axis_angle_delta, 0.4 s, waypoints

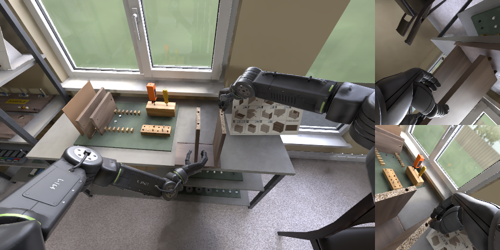R 654 -109 1068, 0 0 -100, 94 34 0, 2, tips 13 31 105, 20 46 106, 6 45 105, -8 34 54, -18 33 48. L 523 -7 907, 100 -6 5, 6 99 13, 40, tips 13 -13 104, 18 -65 106, 3 -66 105, -11 -66 102, -23 -68 91. Base. Head 4 47. Camera 134 5 1509, 68 5 -73, 7 -100 0

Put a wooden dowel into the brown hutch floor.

right position: 0.0 -0.1 -0.5; gripper: 0.1; thumb: 0.0 0.1 0.0; index: 0.0 -0.1 -0.1; middle: 0.0 0.0 0.0; ring: 0.0 0.0 0.0; little: 0.0 0.0 0.0
left position: 0.0 0.0 0.0; thumb: 0.0 0.0 0.0; index: 0.0 0.0 0.0; middle: 0.0 0.1 0.0; ring: 0.0 0.0 0.0; little: -0.1 0.0 0.0
base: 0.0 0.0 0.0
